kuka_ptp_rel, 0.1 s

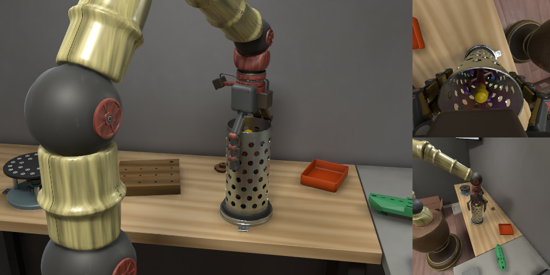R joints 38 1 26 93 0 60 91, 442 -324 149, -1 1 -100, -77 64 1, 120. Torso joints 124. Base. Camera -527 -82 606, 91 -14 -38, -15 -99 0

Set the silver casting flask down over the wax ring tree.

PTP_REL {A1 -0.04, A2 -0.15, A3 -0.65, A4 -0.47, A5 0.02, A6 1.33, A7 0.03}
GRIP(132.0)
